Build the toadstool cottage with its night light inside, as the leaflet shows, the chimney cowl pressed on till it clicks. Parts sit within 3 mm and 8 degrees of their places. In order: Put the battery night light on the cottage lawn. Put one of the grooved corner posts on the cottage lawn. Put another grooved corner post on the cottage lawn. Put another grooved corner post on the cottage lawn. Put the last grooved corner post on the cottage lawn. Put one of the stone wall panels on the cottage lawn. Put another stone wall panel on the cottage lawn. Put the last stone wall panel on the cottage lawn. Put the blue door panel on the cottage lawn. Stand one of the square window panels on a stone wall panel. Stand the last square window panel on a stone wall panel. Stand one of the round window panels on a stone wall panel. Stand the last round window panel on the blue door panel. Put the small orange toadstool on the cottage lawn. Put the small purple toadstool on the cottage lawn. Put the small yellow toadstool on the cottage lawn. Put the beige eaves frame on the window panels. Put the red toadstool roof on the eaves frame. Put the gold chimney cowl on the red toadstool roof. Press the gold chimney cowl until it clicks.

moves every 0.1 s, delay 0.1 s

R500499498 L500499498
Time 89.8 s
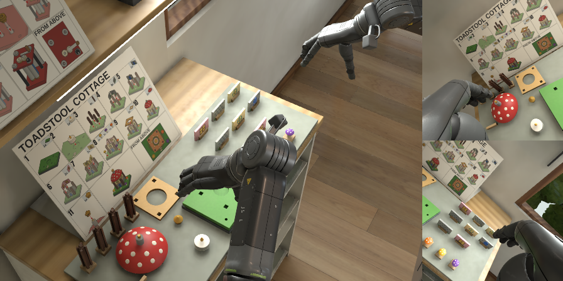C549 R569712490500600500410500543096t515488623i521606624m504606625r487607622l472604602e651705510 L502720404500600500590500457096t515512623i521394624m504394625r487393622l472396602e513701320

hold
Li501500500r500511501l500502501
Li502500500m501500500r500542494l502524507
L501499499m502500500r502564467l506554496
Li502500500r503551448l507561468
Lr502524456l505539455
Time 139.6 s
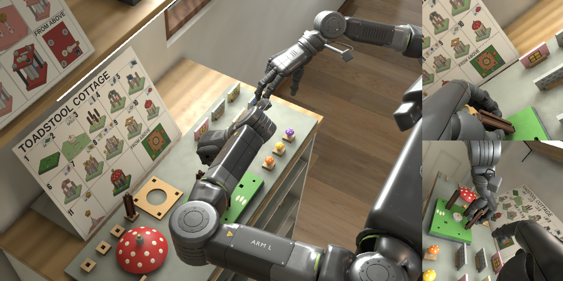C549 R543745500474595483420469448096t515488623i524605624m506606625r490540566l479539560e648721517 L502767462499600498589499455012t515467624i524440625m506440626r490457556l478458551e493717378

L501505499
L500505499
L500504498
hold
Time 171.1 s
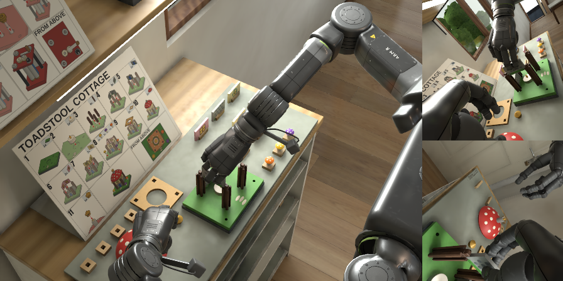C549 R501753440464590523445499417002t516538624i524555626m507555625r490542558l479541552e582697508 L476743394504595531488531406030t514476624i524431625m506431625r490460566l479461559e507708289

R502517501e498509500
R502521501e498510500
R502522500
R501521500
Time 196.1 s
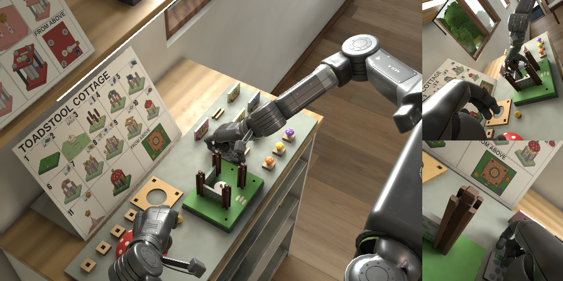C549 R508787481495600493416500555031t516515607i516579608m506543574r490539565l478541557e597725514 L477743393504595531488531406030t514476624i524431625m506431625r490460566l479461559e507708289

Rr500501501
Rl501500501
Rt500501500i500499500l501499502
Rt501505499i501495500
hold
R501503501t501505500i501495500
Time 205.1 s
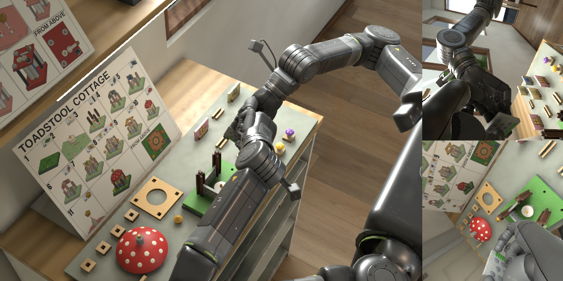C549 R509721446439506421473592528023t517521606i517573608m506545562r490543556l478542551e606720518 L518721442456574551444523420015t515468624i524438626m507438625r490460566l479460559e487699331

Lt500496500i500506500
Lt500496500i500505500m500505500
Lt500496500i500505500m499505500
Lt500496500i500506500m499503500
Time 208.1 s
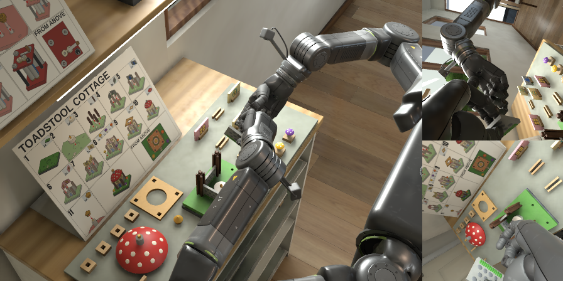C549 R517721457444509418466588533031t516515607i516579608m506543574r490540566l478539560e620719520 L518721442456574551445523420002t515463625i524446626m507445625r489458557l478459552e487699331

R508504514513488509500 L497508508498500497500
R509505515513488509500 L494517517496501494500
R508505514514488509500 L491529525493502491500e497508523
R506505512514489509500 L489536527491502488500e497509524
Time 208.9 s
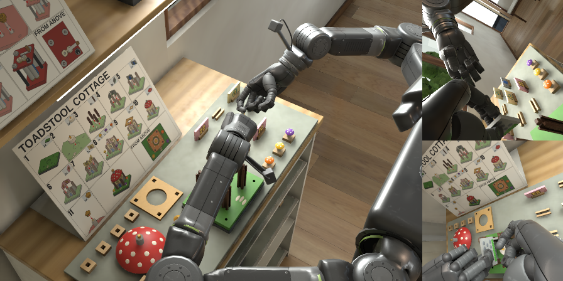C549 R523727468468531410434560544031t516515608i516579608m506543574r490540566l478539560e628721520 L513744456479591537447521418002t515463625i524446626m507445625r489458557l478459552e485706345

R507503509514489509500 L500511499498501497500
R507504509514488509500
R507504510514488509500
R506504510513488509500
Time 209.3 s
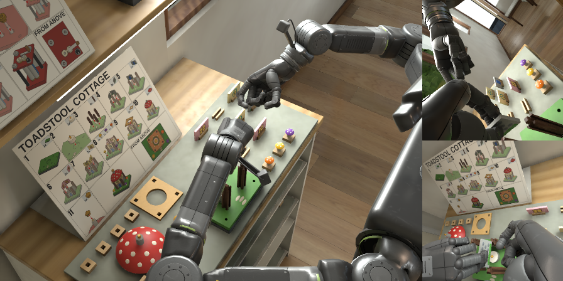C549 R527729472478544413420542542031t516515608i516579608m506543574r490540566l478539560e631721520 L513747456481592535447521418002t515463625i524446626m507445625r489458557l478459552e485708345

R506503510513489509500 Lm499503499
R507504509513489509500
R507503509514489509500
R507503509514488509500e507497500 L501499498
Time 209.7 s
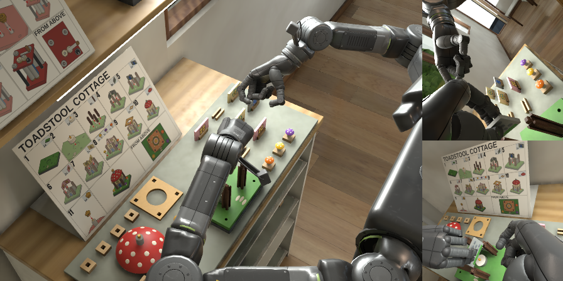C549 R529732477484558420409524535031t516515608i516579608m506543574r490540566l478539560e634721520 L513747456481592535447521418002t515463625i524446626m506445626r489458557l478459552e485708345

R508504509514488509500
R508504509513488509500
R507503509513488509500
R507504509514488509500
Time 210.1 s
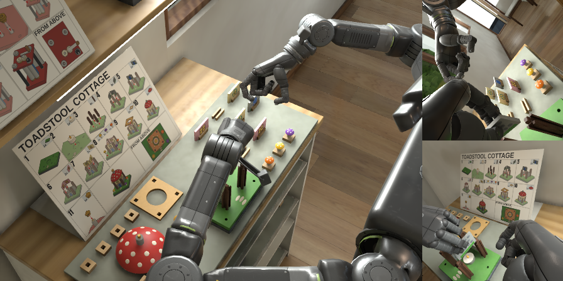C549 R532734482489570430402506521031t516515608i516579608m506543574r490540566l478539560e637721520 L513747456481592535447521418002t515463625i524446626m506445626r489458557l478459552e485708345

R508504509514489509500
R508504509514489509500
R508504508513488509500
R508503508513488509500
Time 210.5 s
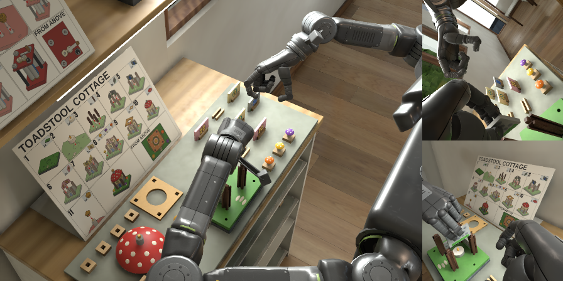C549 R535737486490581443401491504031t516515608i516579608m506543574r490540566l478539560e639721519 L513747456481592535447521418002t515463625i524446626m506445626r489458557l478459552e485708345

R508503509513489509500
R508504509514489509500
R507504508514488509500
R508505508514488509500
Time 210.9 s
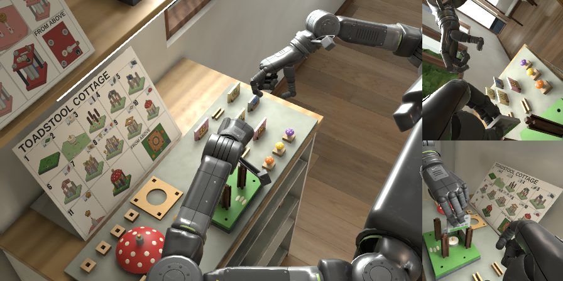C549 R538739491487589457403479485031t516515608i516579608m506543574r490540566l478539560e642721519 L513747456481592535447521418002t515463625i524446626m506445626r489458557l478459552e485708345

R508505508513488509500
R509504508513488509500
R508504508513489509500
R508504509514489509500
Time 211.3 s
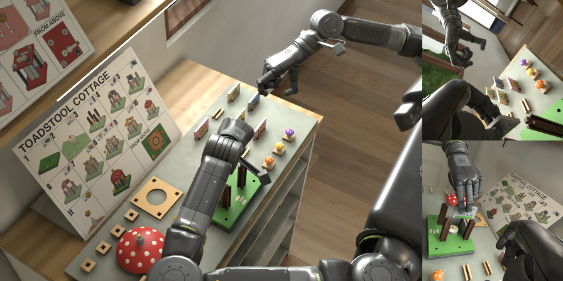C549 R541741496481594472411471465031t516515608i516579608m506543574r490540566l478539560e646721518 L513747456481592535447521418002t515463625i524446626m506445626r489458557l478459552e485708345

R508504508513489508500
R507504506511490507500
R504502503507494505500
hold
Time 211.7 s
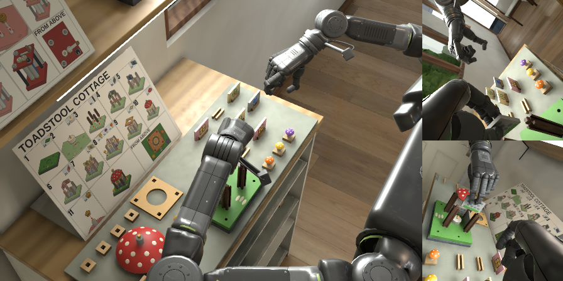C549 R544743500474595483420469450031t516515608i516579608m506543574r490540566l478539560e649721517 L513747456481592535447521418002t515463625i524446626m506445626r489458557l478459552e485708345

R500499499
Lt499492497i499504498m500503499
hold
hold
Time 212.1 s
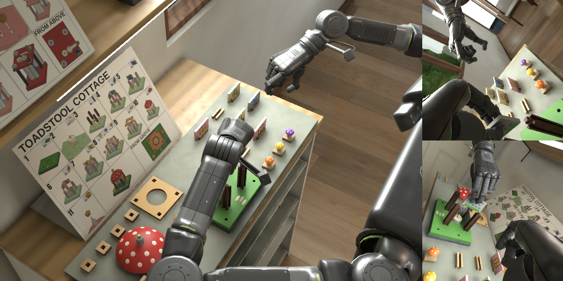C549 R544743500474595483420469449031t516515608i516579608m506543574r490540566l478539560e649721517 L513747456481592535447521418002t514463624i523446626m506444626r489458557l478459552e485708345

R501498498
R501498497
hold
R500499498
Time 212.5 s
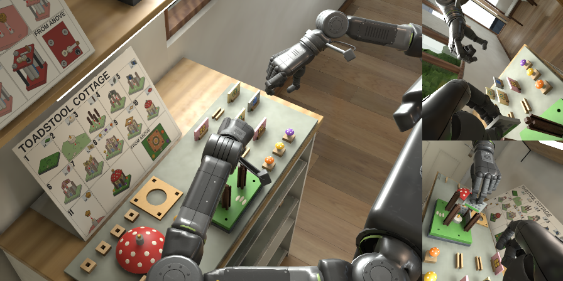C549 R544743499474595483420469449031t516515608i516579608m506543574r490540566l478539560e649720517 L513747456481592535447521418002t514463624i523447625m506444626r489458557l478459552e485708345

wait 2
L501500499499497502500
L502502500498493505500
L503502500498493506500
L502502499499496504500
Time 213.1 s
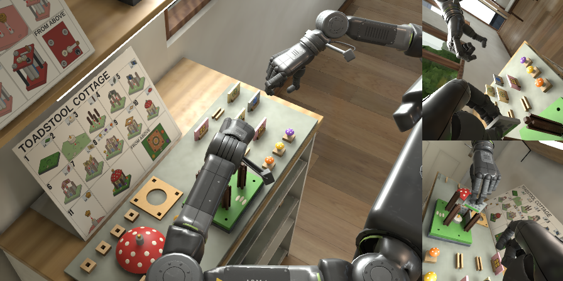C549 R544743499474595483420469449031t516515608i516579608m506543574r490540566l478539560e649720517 L513748456477592533450518415002t514463624i523447625m506444626r489458557l478459552e485707347

L501503499
L500504498
L500503498t501493498
L500502498
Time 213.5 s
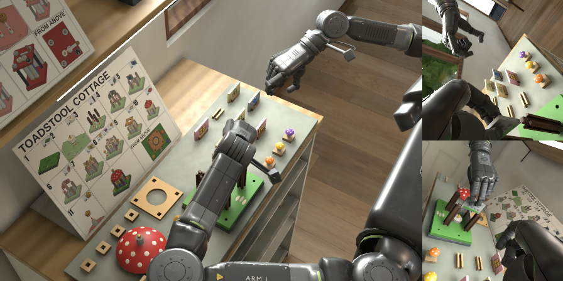C549 R544743499474595483420469449031t516515608i516579608m506543574r490540566l478539560e649720517 L513750456473591531453515413002t514463624i523447625m506444626r489458557l478459552e485708348

L500503499
L500504499
L500505499
L500504498
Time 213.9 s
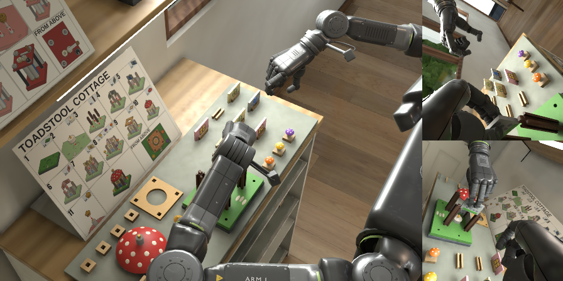C549 R544743499474595483420469449031t516515608i516579608m506543574r490540566l478539560e649720517 L513751456473591531453515413002t514463624i523447625m506444626r489458557l478459552e485709348

hold
hold
hold
hold
L500507499e500501501
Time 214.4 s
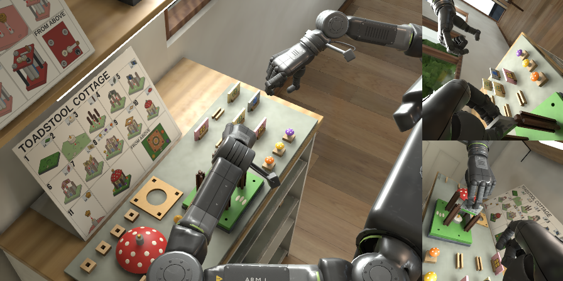C549 R544743499474595483420469449031t516515608i516579608m506543574r490540566l478539560e649720517 L513752456473591531453515413002t514463624i523447625m506444626r489458557l478459552e485709348

L500516499
L501521499
L501521499
L500521499
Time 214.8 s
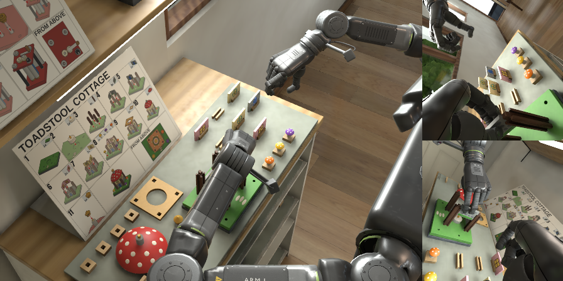C549 R544743499474595483420469449031t516515608i516579608m506543574r490540566l478539560e649721517 L513759456473591531453515413002t514463624i523447625m506444626r489458557l478459552e485712348

L500521499
L500520499
L500519498
L500515498
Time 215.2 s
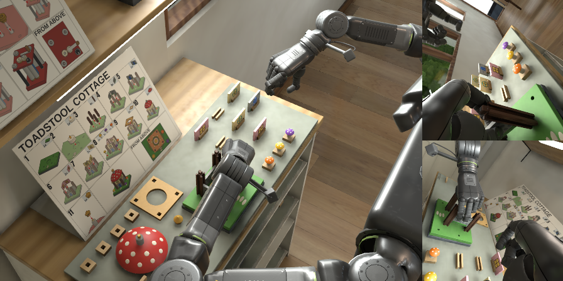C549 R544743499474595483420469449031t516515608i516579608m506543574r490540566l478539560e649721517 L513769456473591531453515413002t514463624i523447625m506444626r489458557l478459552e486719348

L500509499
L500503499
hold
hold
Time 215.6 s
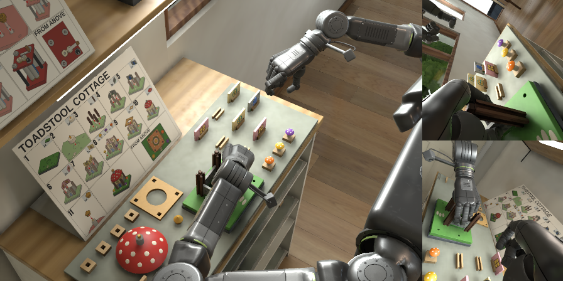C549 R544743499474595483420469449031t516515608i516579608m506543574r490540566l478539560e649721517 L513771456473591531453515413002t514463624i523447625m506444626r489458557l478459552e486721348

hold
hold
L500500498
Lm500504498
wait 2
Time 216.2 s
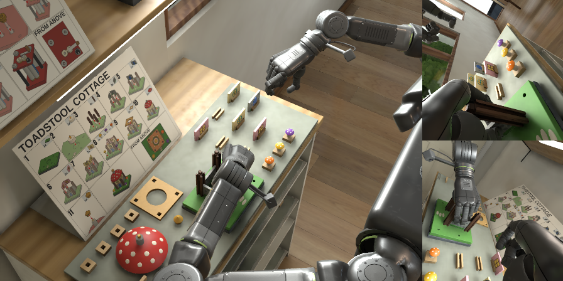C549 R544743499474595483420469449031t516515608i516579608m506543574r490540566l478539560e649721517 L513771456473591531453515413002t514463624i523447625m506445626r489458557l478459552e486721348

Rt500500501i500501502m500500501
Rt501496507i500507510m499501512
Rt501487514i502517516m499511532
Rt499478514i506523513m499539547
Rt499478508i507516507m501559538
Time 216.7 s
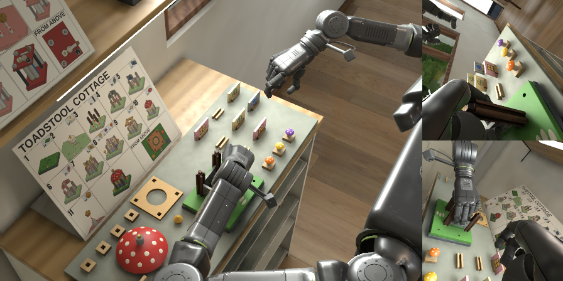C549 R544743499474595483420469449048t517507619i516592622m505547597r490540566l478539560e649721517 L513771456473591531453515413002t514463624i523447625m506445626r489458557l478459552e486721348

Rt499487501i503505501m501545518
Ri503502500m501527502
Rt499497499i502502499m501511499
hold
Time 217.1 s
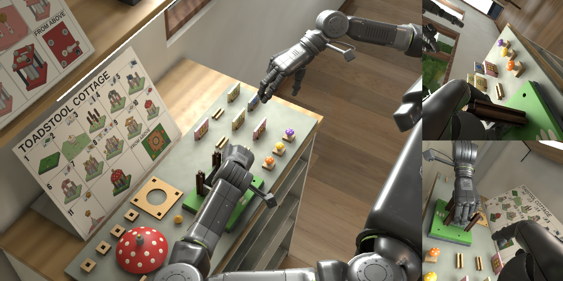C549 R544743499474595483420469449096t516490623i522602626m506601625r490540566l478539560e649721517 L513771456473591531453515413002t514463624i523447625m506445626r489458557l478459552e486721348

Rm500503500
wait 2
Rt500510502i500499500m500496500 Lt501495499i500502500m500503499
Rt500516502i500493500m500490500 Lt500499500i500501500m500501500
Rt500517501i500492499m500488500 Lt500501500i500499500m500499500
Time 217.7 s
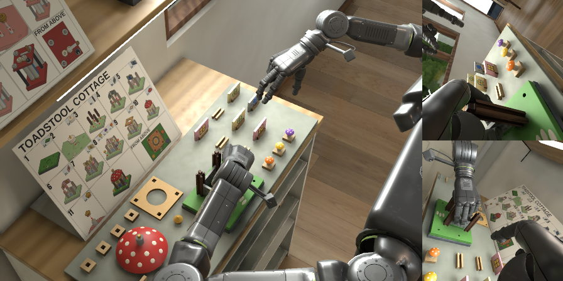C549 R544743499474595483420469449094t515492624i523599626m506604625r490540566l478539560e649721517 L513771456473591531453515413003t514463624i524446626m507445626r489458557l478459552e486721348

Rt500512500m500488500 Lt500501500i500498500m500498500
Rt500511500i500493499m500488500 Lt500502500i500498500m500498500
Rt500513500i500489500m500488500 Lt500503500i500497500m500497500
Rt500515500i500487500m500488500 Lt501507500i500492500m500493500r500500502l500500502
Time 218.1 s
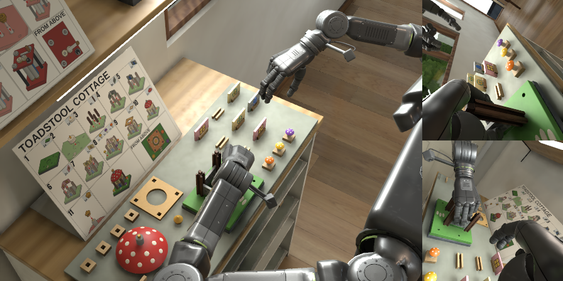C549 R544743499474595483420469449064t515509624i523589625m506588625r490540566l478539560e649721517 L513772456473591531453515413007t514465625i524444626m507442626r489458557l478459552e486721348

Rt500511500i500488500m500488500 Li500492500r500500503l500501504
Rt500509500i500488500m500488500 Lr500501504
Rt500508500i500488500m500488500 Li500497500r500500504l501502504
Rt500499500i500498500m500498500 Lr500500502
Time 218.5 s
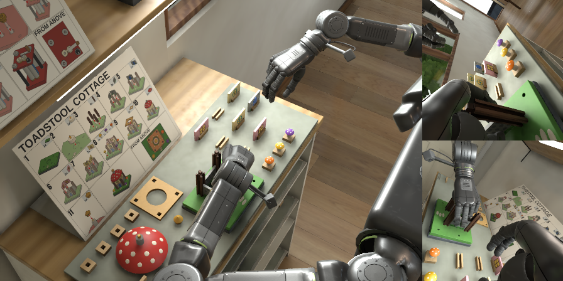C549 R544743499474595483420469449034t515523625i523573625m506573625r490540566l478539560e649721517 L513772456473591531453515413020t515471625i524436626m507436626r490458561l478460556e486721348

Rt501504499i500498500m500497499r500500499l501500499 Lm500499499r500500502l501501503
Rt500502500i500497500m500496500r501500500l501500500 Lr500500502
Rt500504500r500500501
Rt500499500i500499500m500501500r500500501 Lr500500501l500500501
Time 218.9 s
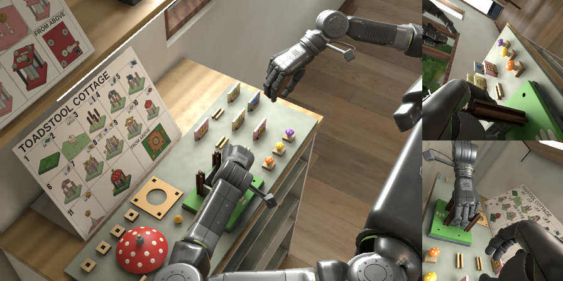C549 R544743499474595483420469449024t515528624i523567625m506566625r490540566l479539560e649721517 L513772456473591531453515413021t515471625i524435626m507435625r490458564l479461559e486721348

Rt500505499i500497499m500498499r500500499l500500499 Lr500501501
R499500500501501499500t500499500i501500500m500499500r500500499l499500500 L500496499
R497503504503506498500t500504500i500498500m500496500l500500499 L500486499
R495507509504511497500t501506498i500497499m500496499r500500497l500500498 L500474499r500501501
R494510513506515496500t501508498i499496499m500496499l501501497 L500462498e497473500
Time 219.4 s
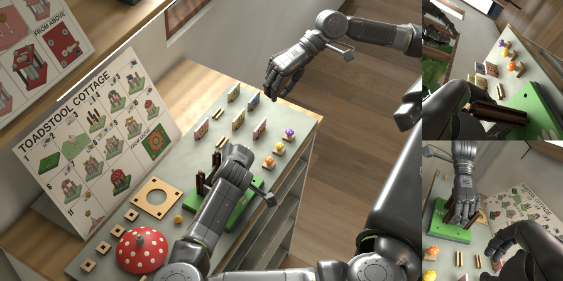C549 R543745501475596487416472453020t515530624i524566625m506564625r490540565l478539559e649720517 L513768456473591531453515413021t515471625i524435626m507435625r490459565l478461560e486718348

R493512515507517495500t500498500i500500501m500501500r500500501l500500501 L500453498
R492512515507517495500t499495502i500501501r500500502l500500502 L499448497
R491512515507517495500m500503501e493500502 L497452493500499499500
R491512515507518495500r500500501e491501502 L489464480500498496500
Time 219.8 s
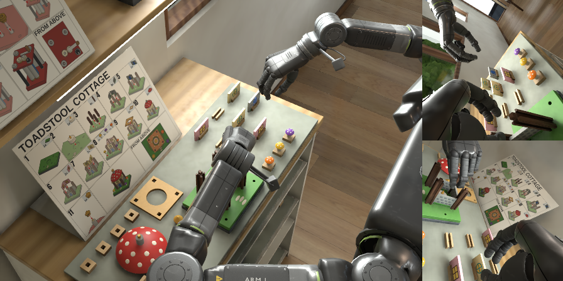C549 R540750508480598501406481472019t515530624i523564626m506564625r490540565l478539559e647720518 L513750455473591531453515413021t515471625i524435626m507435625r490460566l478461560e485705346

R491512516508518495500e488502503 L480477467500496493500
R490513517508518495500e485506503 L474490458501495492500
R489515519508517495500e482510502 L472498454501494491500
R489516520507518495500 L471500452500494491500
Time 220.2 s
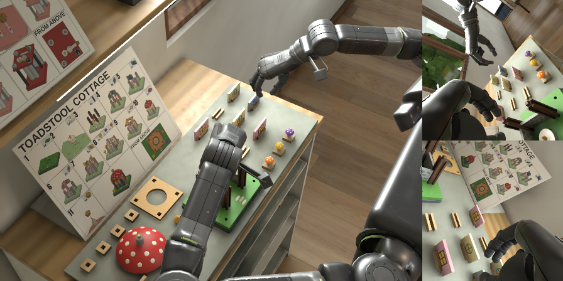C549 R536756516489598515401490495020t515529625i523564625m506565625r490540566l478539559e641723519 L505742442479593530460520411021t515471625i524435626m507435625r490460566l478461560e487704327

R491518519507518495500 L471501453500494491500
R492517517508517495500 L472501454500495491500
R492516515508517495500 L472501453500494491500
R493515513508518495500 L472501453501494491500
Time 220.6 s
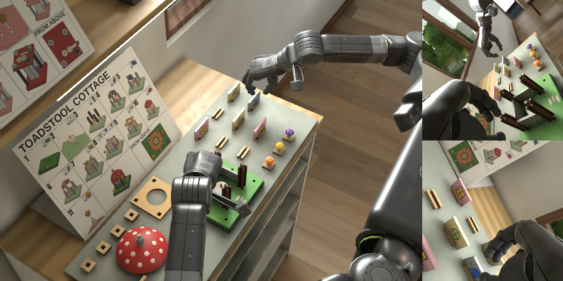C549 R533763524501597526402496519020t515529625i523564625m506565625r490540566l478539559e632728519 L493742423489595530470525408021t515471625i524435626m507435625r490460566l478461560e494708307

R494515510507518495500 L471501453501494491500
R495514507507517495500 L471501453500494491500
R496513505507516495500 L472501455500495491500
R498512502506514496500 L477501462500496492500
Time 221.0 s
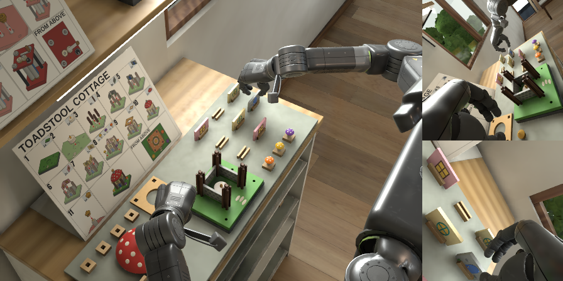C549 R530769529515593533409499542020t515529625i523564625m506565625r490540566l478539559e621732517 L482743403499595531482530406021t515471625i524435626m507435625r490460566l478461560e504709293

R499513501505511497500 L482500471500496494500
R500516500503506498500 L491499485
R501517500
R502511501
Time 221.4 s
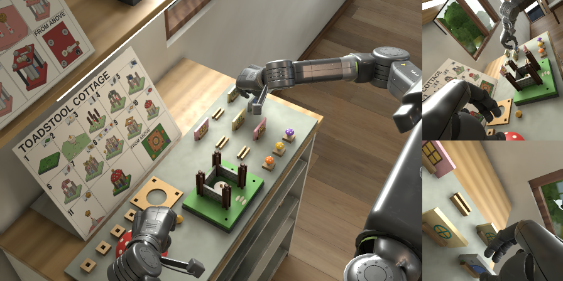C549 R530775529523591536416500554020t515529625i523564625m506565625r490540566l478539559e617736515 L476743393504595531488531406021t515471625i524435626m507435625r490460566l478461560e507709290

R501504501
L501499500
hold
hold
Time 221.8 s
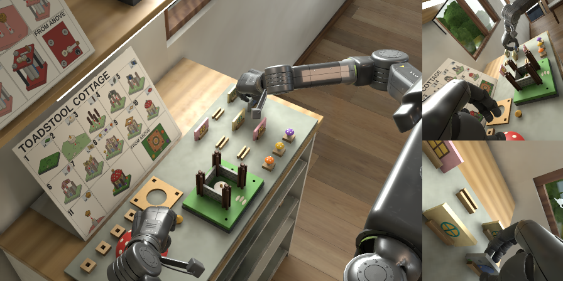C549 R530777529523591536416500554020t515529625i523564625m506565625r490540566l478539559e617736515 L476743393504595531488531406021t515471625i524435626m507435625r490460566l478461560e507709290

hold
L502499501
R502499501
hold
hold
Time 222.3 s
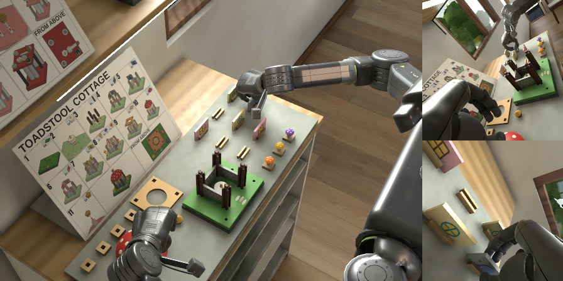C549 R530777530523591536416500554020t515529625i523564625m506565625r490540566l478539559e617736515 L476743394504595531488531406021t515471625i524435626m507435625r490460566l478461560e507709290

hold
Rt500505500i500496500m500496500
Rt500506500i500495500m500495500
Rt500506500i500495500m500495500
Rt500505500i500495500m500495500
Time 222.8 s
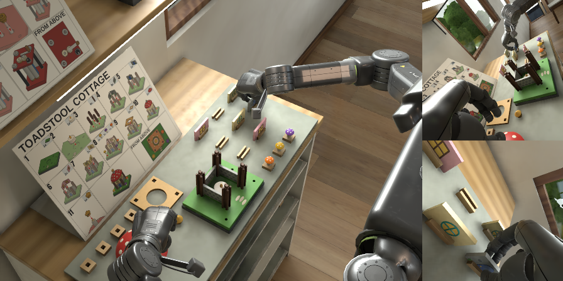C549 R530777530523591536416500554011t515534625i523560625m506560625r490540566l478539559e617736515 L476743394504595531488531406021t515471625i524435626m507435625r490460566l478461560e507709290

Rt500505500i500495500m500495500
Rt500505500i500495500m500495500
Rt500506500i500494500m500495500
Rt500503499i500498499m500499499
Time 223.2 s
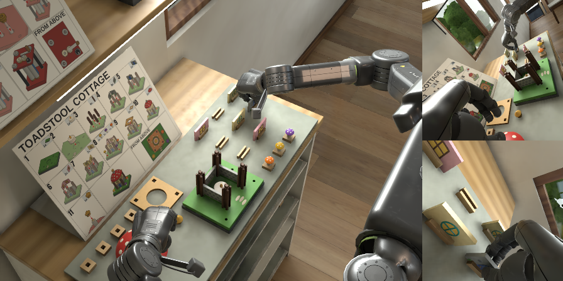C549 R530777530523591536416500554003t515538625i524556626m506556626r490540566l478539559e617736515 L476743394504595531488531406021t515471625i524435626m507435625r490460566l478461560e507709290

Rt501508497i499497498m500498498r500501498l501500499
Rt501509496i499497498m500497498r500500497l501500497
R501497500t501510497i499494498m500495498
R500489500r500500497
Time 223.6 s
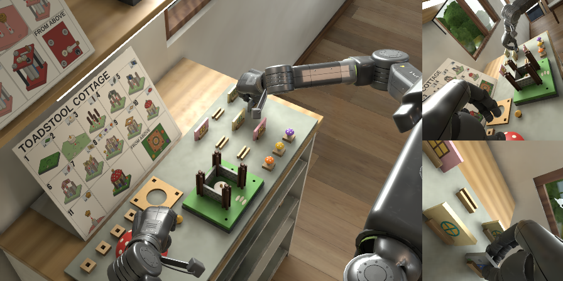C549 R530777530523591536416500554002t515539624i524556626m507556625r490540563l479539557e617736515 L476743394504595531488531406021t515471625i524435626m507435625r490460566l478461560e507709290

R500479500r500500497l500500498
R500471499
R500466495r500500497l500501498e494486504 L501499500
R497464481e487487503
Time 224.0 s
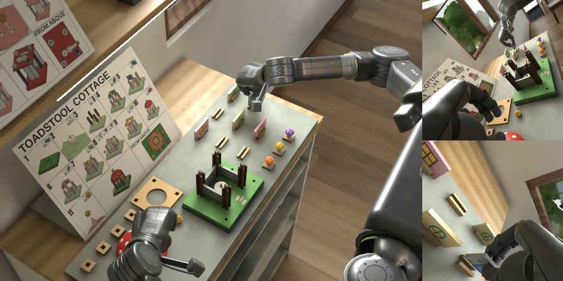C549 R530767529523591536416500554002t515539625i524555626m507556625r491540560l479540555e616733516 L476743394504595531488531406021t515471625i524435626m507435625r490460566l478461560e507709290

R493466465r499501498l500501498 Le500496499
R490474451
R489481445
R489485443r500501499l500501499
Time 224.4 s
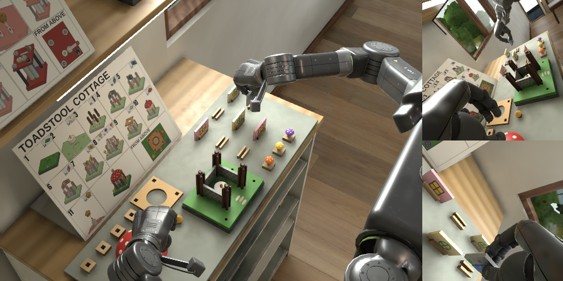C549 R526756511522591536416500554002t515539625i524555626m507556625r490541558l478541553e605731515 L476743394504595531488531406021t515471625i524435626m507435625r490460566l478461560e507708290

R488485443e457497486
R488486443e456486486
R489486443e457468488
R489485443e458451488
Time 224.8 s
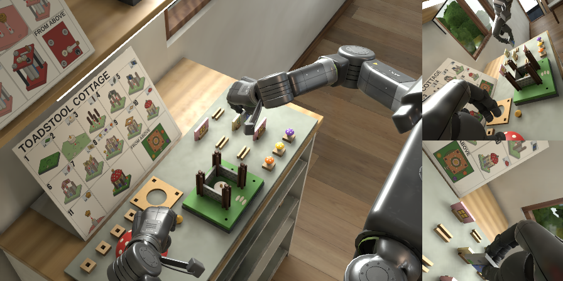C549 R522751491523591536416500554002t515539625i524555626m507556625r490541558l478542552e592729510 L476743394504595531488531406021t515471625i524435626m507435625r490460566l478461560e507708290

R490485445e458446482
R490485444e458449474
R490485444e460456468
R489485444e462462463
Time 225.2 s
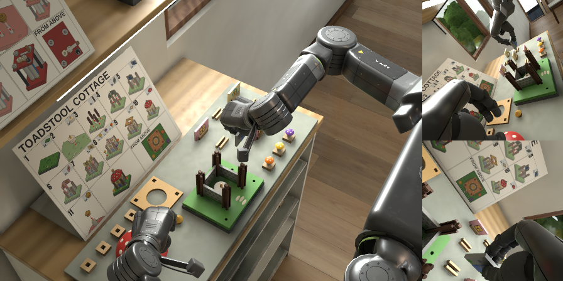C549 R517745465523590536416500554002t515539625i524555626m507556625r490541558l478542552e571705499 L476743393504595531488531406021t515471625i524435626m507435625r490460566l478461560e507708290

R490488446e466467460
R492494454e474470464
R494502465e482476470 Le500500500
R497512480e489483479
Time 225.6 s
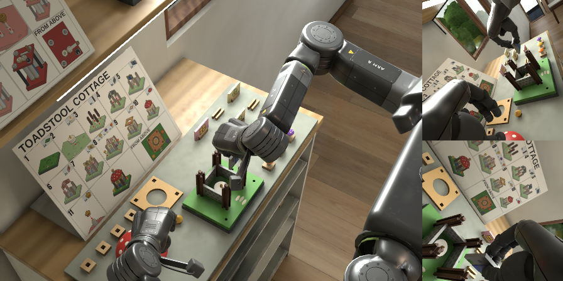C549 R513743445523590536416500554002t515539625i524555626m507556625r490541558l478542552e560693485 L476744393504595531488531406021t515471625i524435626m507435625r490460566l478461560e506708290

R500516491e495492490
R501511499e498497496
hold
hold
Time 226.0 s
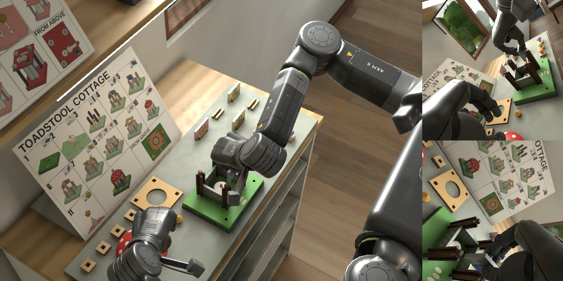C549 R512748443523591536416500554002t515539625i524555626m507556625r490541558l478542552e558690482 L476743394504595531488531406021t515471625i524435626m507435625r490460566l478461560e506708290

hold
hold
R502501500501502501500t502510497m499495498r500501500
R502504500502503501500e497497494
R502505500502502501500e497493492
